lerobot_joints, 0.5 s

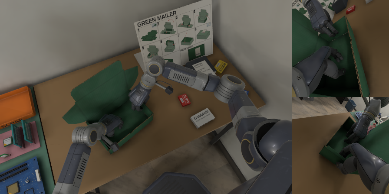R joints 36 64 -74 72 89 -80 -66, 512 -122 45, 3 -8 -100, -8 99 -9, 3, tips 17 36 122, 23 55 122, 6 54 120, -10 43 54, -22 42 51. L joints 36 67 -92 83 84 -52 -29, 502 42 18, 1 1 -100, -34 94 0, 30, tips 13 -25 124, 24 -70 125, 6 -70 125, -10 -40 66, -21 -39 60. Torso joints 536. Base. Camera 186 113 883, 37 -30 -88, -63 -77 -1
{"right_j1.pos": 36.0, "right_j2.pos": 64.3, "right_j3.pos": -74.3, "right_j4.pos": 71.8, "right_j5.pos": 89.0, "right_j6.pos": -80.4, "right_j7.pos": -65.5, "right_grip.pos": 3, "right_thumb_x.pos": 16.7, "right_thumb_y.pos": 36.5, "right_thumb_z.pos": 121.6, "right_index_x.pos": 23.1, "right_index_y.pos": 54.9, "right_index_z.pos": 122.4, "right_middle_x.pos": 5.6, "right_middle_y.pos": 54.4, "right_middle_z.pos": 120.0, "right_ring_x.pos": -10.2, "right_ring_y.pos": 43.0, "right_ring_z.pos": 53.5, "right_little_x.pos": -22.1, "right_little_y.pos": 41.7, "right_little_z.pos": 51.4, "left_j1.pos": 35.9, "left_j2.pos": 67.1, "left_j3.pos": -92.0, "left_j4.pos": 82.6, "left_j5.pos": 84.1, "left_j6.pos": -51.8, "left_j7.pos": -28.8, "left_grip.pos": 31, "left_thumb_x.pos": 13.4, "left_thumb_y.pos": -25.4, "left_thumb_z.pos": 124.3, "left_index_x.pos": 23.7, "left_index_y.pos": -70.0, "left_index_z.pos": 125.2, "left_middle_x.pos": 5.9, "left_middle_y.pos": -69.8, "left_middle_z.pos": 125.1, "left_ring_x.pos": -9.9, "left_ring_y.pos": -40.0, "left_ring_z.pos": 66.0, "left_little_x.pos": -21.5, "left_little_y.pos": -39.0, "left_little_z.pos": 59.8, "t1.pos": 536.4, "forward.pos": 0.0, "left.pos": 0.0, "turn_left.pos": 0.0}

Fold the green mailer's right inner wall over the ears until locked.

{"right_j1.pos": 35.4, "right_j2.pos": 62.4, "right_j3.pos": -75.3, "right_j4.pos": 69.4, "right_j5.pos": 88.4, "right_j6.pos": -79.4, "right_j7.pos": -67.1, "right_grip.pos": 1, "right_thumb_x.pos": 16.8, "right_thumb_y.pos": 47.8, "right_thumb_z.pos": 118.8, "right_index_x.pos": 22.0, "right_index_y.pos": 55.7, "right_index_z.pos": 123.2, "right_middle_x.pos": 6.0, "right_middle_y.pos": 58.3, "right_middle_z.pos": 122.5, "right_ring_x.pos": -10.2, "right_ring_y.pos": 42.9, "right_ring_z.pos": 55.4, "right_little_x.pos": -22.1, "right_little_y.pos": 41.7, "right_little_z.pos": 50.4, "left_j1.pos": 35.5, "left_j2.pos": 66.8, "left_j3.pos": -92.3, "left_j4.pos": 81.8, "left_j5.pos": 84.1, "left_j6.pos": -51.8, "left_j7.pos": -29.4, "left_grip.pos": 34, "left_thumb_x.pos": 16.4, "left_thumb_y.pos": -22.5, "left_thumb_z.pos": 124.7, "left_index_x.pos": 23.6, "left_index_y.pos": -70.7, "left_index_z.pos": 125.7, "left_middle_x.pos": 5.9, "left_middle_y.pos": -69.7, "left_middle_z.pos": 125.1, "left_ring_x.pos": -9.9, "left_ring_y.pos": -40.0, "left_ring_z.pos": 66.6, "left_little_x.pos": -21.2, "left_little_y.pos": -39.0, "left_little_z.pos": 59.9, "t1.pos": 534.6, "forward.pos": -0.1, "left.pos": 0.1, "turn_left.pos": 0.0}
